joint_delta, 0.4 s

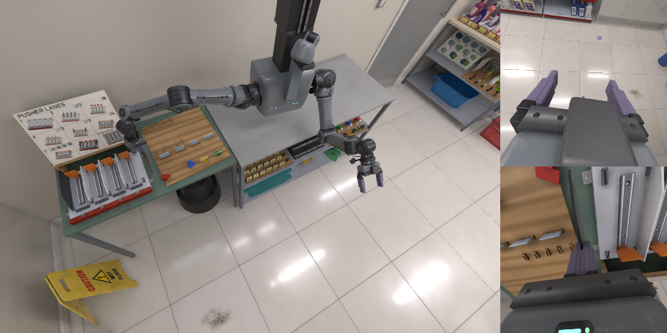R joints -26 120 -98 67 48 44 -66, 31 -842 994, -1 0 -100, 15 -99 0, 3. L joints 33 2 -9 105 20 -86 -11, 675 220 1087, 78 0 -62, 0 -100 0, 94. Torso joints 398. Base. Camera 891 -546 2075, -46 20 -87, 34 94 4

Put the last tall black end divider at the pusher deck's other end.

R648361480234455647537497 L501499501499499501499500
